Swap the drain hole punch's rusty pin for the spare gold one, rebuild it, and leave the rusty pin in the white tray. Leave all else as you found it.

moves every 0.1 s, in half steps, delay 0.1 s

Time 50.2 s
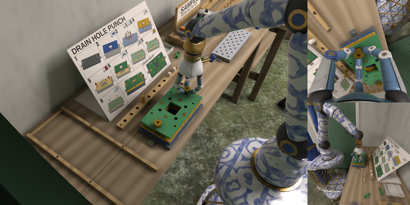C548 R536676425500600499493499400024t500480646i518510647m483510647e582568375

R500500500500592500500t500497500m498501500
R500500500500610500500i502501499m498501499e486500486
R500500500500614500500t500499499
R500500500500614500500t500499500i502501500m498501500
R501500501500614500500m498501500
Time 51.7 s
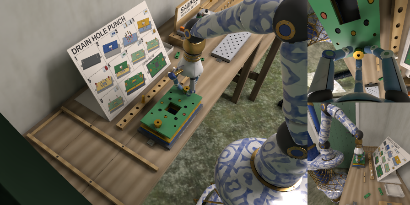C548 R536675425500600500493500600033t500476647i521512647m479512646e574569368

R500498500501612501500
R500498500501612501500e483504483
R501500499500614500500
R500500500500614500500
R500500500500612500500
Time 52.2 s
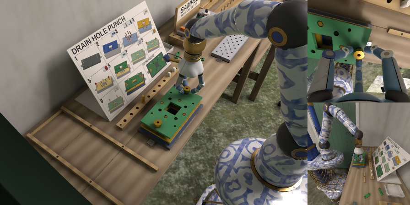C548 R536675425500600500586500551033t500476647i521512647m479512646e570570364

R500500500500612500500
R500500500500614500500
R500500500500606500500
R500500500500564500500
R500500500500522500500
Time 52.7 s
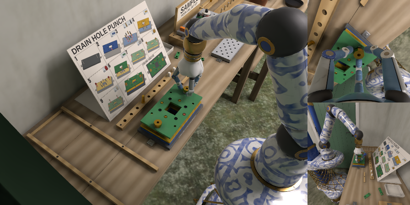C548 R537675425500600500586500450033t500476647i521512647m479512646e564572360

hold
hold
hold
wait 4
R500500500t500505500i496498500m503498500
hold
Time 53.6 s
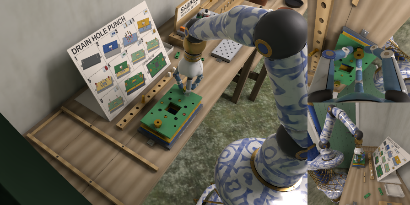C548 R536675425500600500581500441033t500476647i521512647m479512646e564572360

Rt500505500i496498500m503498500
R500500500500498500500t500505500i495498500m504498500
Rt500501500i499500500
R500500500500498500500m504498500
R500502500500494500500t500505498i494496497m504497498
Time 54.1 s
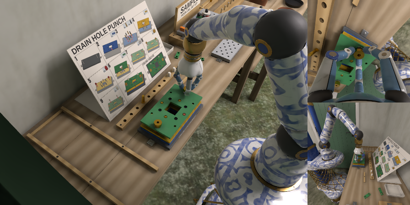C548 R536675425500600500582500442024t500480647i518510647m483510647e564572360

R500502500500484500500t500512495i486492493m511493494
R500500500500446500500t500514494i484490492m513492493
R500500500500408500500m513493493
R501500499500392500500t500513494i485490492m515493492
R501500499500388500500t500515493i484489491m517492491
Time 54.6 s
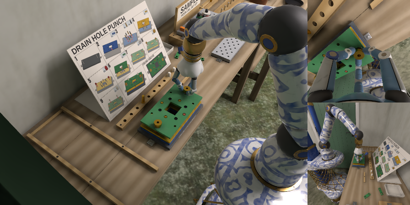C548 R536676425500600500599500490021t500482647i516510646m483509646e566571362

R500498500500386500500t500516492i482488489m519491490
R501498501500388500500t500517491i481487488m519491489
R501500501500388500500
R501498501500388500500
R501498501500388500500
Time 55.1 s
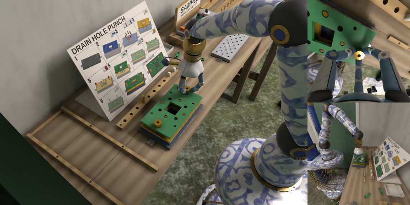C548 R536676425500600500555500583021t500482646i516510646m484509646e572569366

R501498501500388500500
R500498503500388500500
R500498503500386500500
R499498501500386500500
R499498501500388500500
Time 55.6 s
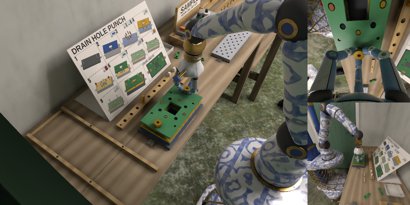C548 R537676425500600500452500588021t500482646i516509646m484509646e576569369

R499498501500388500500
R499498501500388500500
R499498501500388500500
R499498501500388500500
R499500501500388500500
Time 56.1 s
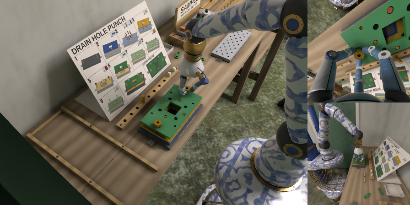C548 R537675425500600500400500499021t500482646i517508646m485510646e579568371

R499500499500386500500
R499500499500388500500
R500498500500388500500t500516492i479490488m518488489
R500498500500388500500
R500498500500394500500
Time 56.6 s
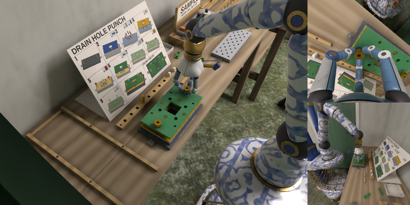C548 R537675425500600500454500411020t500482646i517508646m485510646e581568373

R500492500500436500500
R500484500500478500500
R500476500t500514494i482492491m515490491
R500474500t500511495i485494493m512491493
R500484500
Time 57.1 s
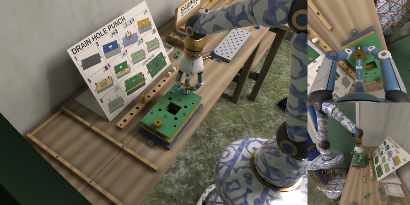C548 R536671425500600500493500400021t500482646i517508646m484510646e584568373

R500494500i485494493
hold
hold
R510496513500512500500
R524494527500528500500
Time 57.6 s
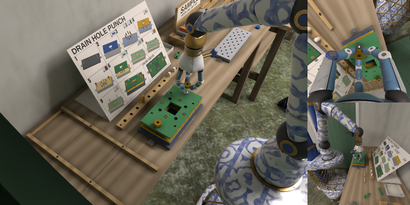C548 R537670425500600500491500400021t500482646i516510646m483509646e584567372

R544494541500544500500
R561494552500560500500i486491493m515493493
R573496557500568500500t500512495i486491492m516492492e504502510
R580500559501570499500t500514494i484490491m518491491
R581504557501572499500t500515493i481489489m519489489
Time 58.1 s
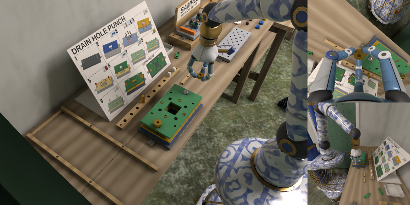C548 R552669438500600500443500418021t500482646i516510646m484510646e586567375

R577512556500574500500t500516492i480489488m520488488
R563532547500576500500
R547552538501576499500
R529568525501570499500
R516572515501558499500
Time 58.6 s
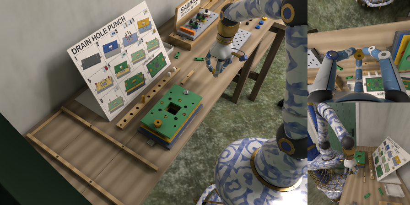C548 R569678451500600500403500476021t500483646i516509646m484510646e585571383

R507564510501544499500
R503550506500534500500
R503534503501520501500
R501520501
R500510500t500513494i483491491m517490490
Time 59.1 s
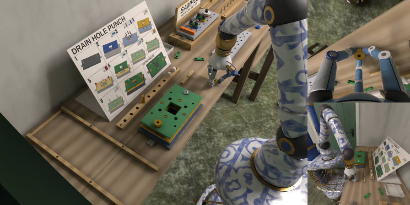C548 R571692453500600500400500509021t500483646i516509646m484510646e580576392

R500502500500500500500t500510495i486493493m514491492
hold
hold
Rt500508496i489495495m511494494
Rt500503499i496498499m504498499
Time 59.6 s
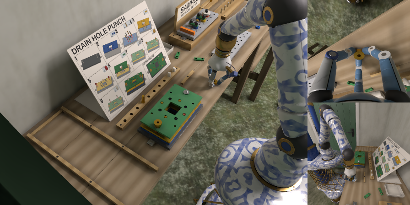C548 R571693453500600500400500510021t500482646i516509646m483510646e580577392

Rt500499500i501500500m500501500
Rt500499500i501501500m499501500
Rt500498500i502501500m499501500
R499498499t500498500m498501500
R500482500500502500500t500494500i505503500m495503500
R500462500500508500500t500493500i506503500m493504500
R496436496500534500500m495503500
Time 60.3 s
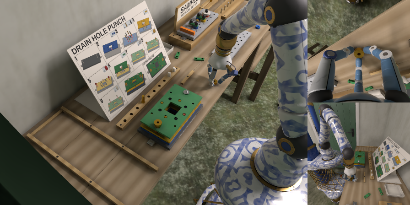C548 R571690453500600500401500511031t500477647i520512647m479512646e580576391

R489418489500562500500m498501500
R479416476500584500500
R466426464499596499500
R449450444497600500500
R434474430499598501500
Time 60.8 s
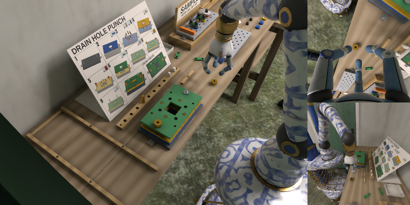C548 R565670447500600501432500573040t500472647i524514647m476514646e582570378

R429490421500594500500
R427498420500592500500
R427500420499592501500
R429500421499592501500
R429500421499592501500
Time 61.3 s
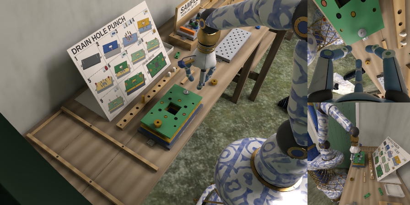C548 R545668425500600501514499599040t500472647i524514647m476514646e582566365

R426500422499592501500e487498470
R427498420499592501500e483500469
R427498420499592501500
R429500421499592501500
R430500423499590501500
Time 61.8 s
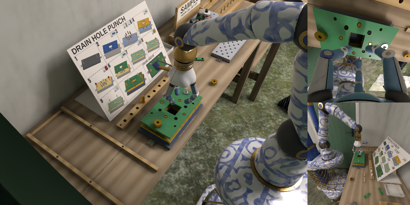C548 R525668403501600500585499552040t500472647i524514647m476514646e579566357

R436500428499582501500
R443500438499572501500
R460500455499552501500
R473500471500534500500
R484500485500520500500
